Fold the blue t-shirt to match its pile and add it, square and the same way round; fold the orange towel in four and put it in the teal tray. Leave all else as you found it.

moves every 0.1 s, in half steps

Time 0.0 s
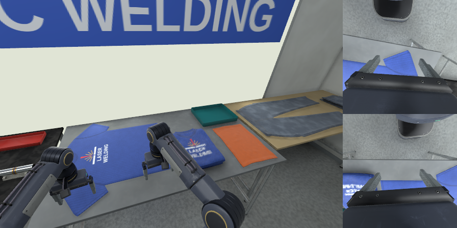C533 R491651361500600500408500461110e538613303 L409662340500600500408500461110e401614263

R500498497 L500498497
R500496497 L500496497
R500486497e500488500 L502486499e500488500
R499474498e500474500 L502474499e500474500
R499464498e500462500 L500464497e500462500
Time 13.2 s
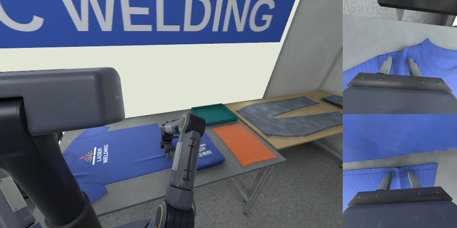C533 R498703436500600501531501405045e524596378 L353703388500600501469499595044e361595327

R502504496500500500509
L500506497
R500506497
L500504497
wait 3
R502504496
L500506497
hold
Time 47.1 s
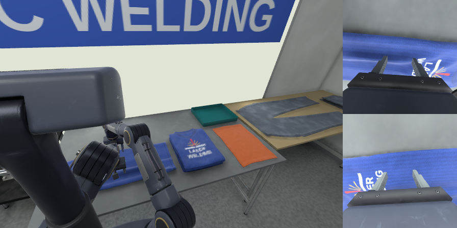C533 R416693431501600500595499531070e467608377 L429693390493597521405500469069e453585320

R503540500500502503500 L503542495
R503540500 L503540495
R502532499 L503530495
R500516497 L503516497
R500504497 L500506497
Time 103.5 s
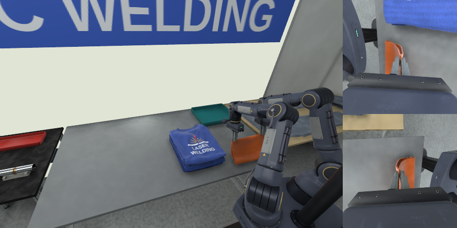C533 R664676463510595471530469410005e671580414 L609676445509595470471531590004e621589392

R490532532493500498500 L488532530492500496500
R490532532493500498500 L488532530493500498500
R488532530493500498500 L490532532493500498500
R490532529493500498500 L491532530493500498500
R490532532493500498500 L490532532493498498500
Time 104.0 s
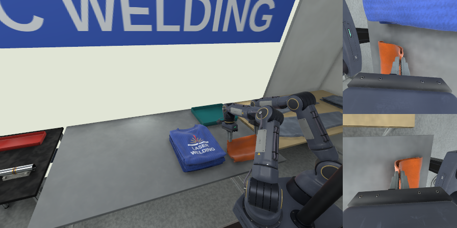C533 R662685472512593465530463412005e666591425 L606685453511593464472538588004e617601404

R490532532493500498500 L490532532495498497500
R488532530493500498500 L487532531495500497500
R488530530493500498500 L487532531492500496500
R490530532493500498500 L490532532492500496500
R490526529493500498500 L491530528493500498500
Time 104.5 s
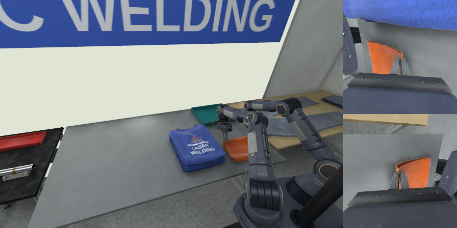C533 R659693481514590459529456415005e663605436 L603693462514590458472544585004e610615414

R490522523 L492524522496500498500
R494516518497500500500 L494518518496500498500
R496512511496500498500 L496512514
R498510507 L496508508497500500500
R498504504 L497504503
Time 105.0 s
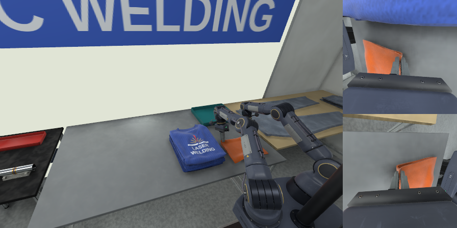C533 R657698485515588455528453416004e662615441 L601698468514588455473547584004e604626418

L499502498
R500500500
hold
hold
hold
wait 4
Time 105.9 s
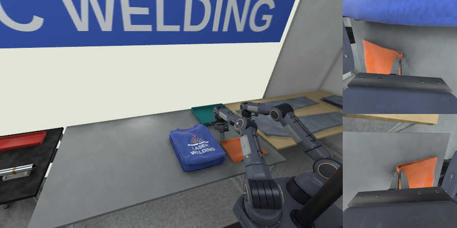C533 R657698486515588455528453416004e662615441 L601698468514588455473547584004e604627419

R498498504503502500500 L497496503503500500500
R498496510506502501500 L495496509506500501500
R497496513507502502500 L494498512506500501500
R496498511507500502500 L496498511506500501500
R497498505 L497498505
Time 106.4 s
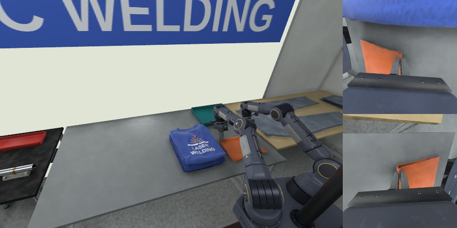C533 R656698489513590460528457414005e663615441 L600698471514590459472543586004e603627419

R498498501 L498498501503500500500
hold
hold
L499498496
R500498497500500500535 L499498496500500500536
hold
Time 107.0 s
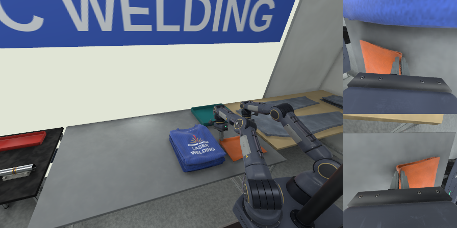C533 R656698489513591460528458414005e663615441 L600698471514591460472542586004e603627419

R499496498500500500540 L500496497500500500540
R498490501503500500500 L498490501503500500500
R497482505507500502500 L497482505507500502500
R496470511510500502500 L496472508509500505500
R497464513511500504519e500480487 L496464511512500506504
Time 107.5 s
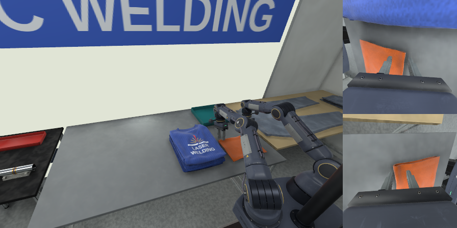C533 R656695491512592463529461412044e663613440 L599695472512592463472539588044e604624418

R498460510515502506500e499466480 L498458510515500506500
R498460504518500506505 L498460504517500505505e524456478
R499458498521500506500 L499458498519500505500e531446472
R501460494519500505500 L501460494521500506500
R501468492517500505500 L502466493518500506500
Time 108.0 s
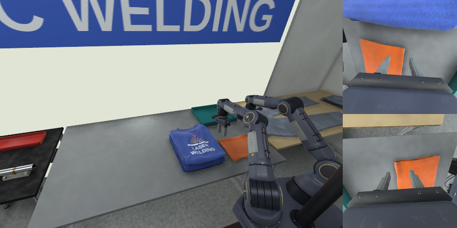C533 R655686492507597476530475408053e664600432 L599686474508597476470525592053e611611411

R501476492511500504500 L502476493511500504500
R501486494507500502500 L499488496505500503500
R499494498503500500503 L499496496501500502503
R499498498
hold
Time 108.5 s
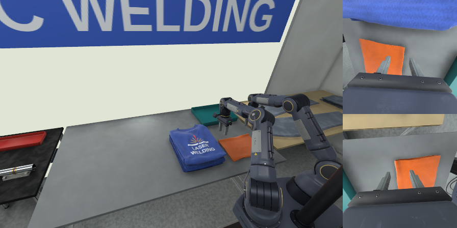C533 R655682492505599484530483406053e665595429 L599682473505598483469517594053e613606408

hold
R500498497500500500503 L499498498500500500503
L499498498500500500503
L499500498500500500503
L500500497502500499503
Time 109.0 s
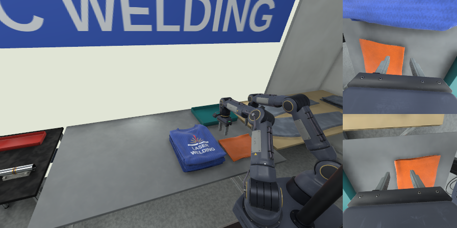C533 R656682492505599484530483406056e665595429 L599682473505598483469518594056e613606408

hold
hold
hold
hold
Le487498503
Le473492501
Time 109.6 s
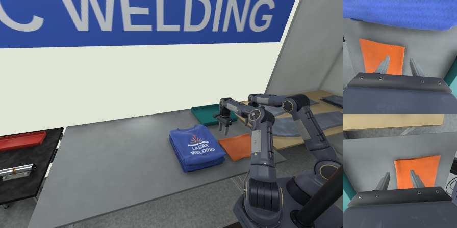C533 R656682492505599484530483406056e665595429 L599682473505599484470517594056e612605408

Le466490502
Le463490502
Le464492503
hold
Le487502503
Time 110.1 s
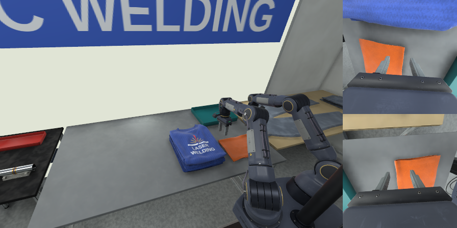C533 R656682492505599484530483406056e665595429 L599682473506598484469517594056e604602407

hold
hold
hold
R502498496500502500500 L500496497500502500500
R504496492502506499500 L502496499500504500500
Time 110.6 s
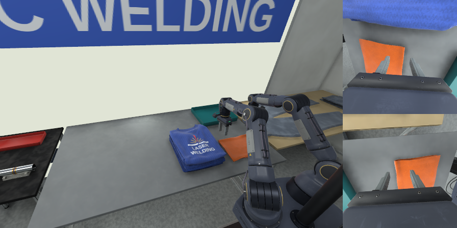C533 R656682491505599483529483406056e666595429 L599682473505598484470517594056e604602407

R504496486503510500500 L503496500502510499500
R505494481506514501500 L503496500502514499500
R509494472506520501500 L504494499504520499500
R508492468508524501500 L507492499504524499500
R508492462508530501500 L510492500505530496500
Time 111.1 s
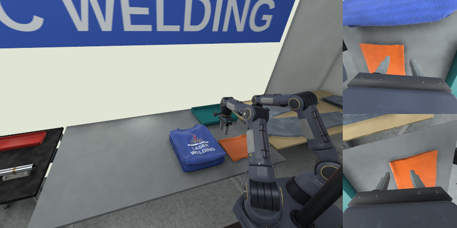C533 R658681485502599489513488402056e667588423 L601680474504599485487515598056e604601407

R509492457510534502503 L511492501505534496503
R508492455511538501500 L513494503505536496500
R506494454511538501500 L517494502506538498500
R503496456510536500500 L517498502506538498500
R503496459511538501500e492474455 L520498502505538496500
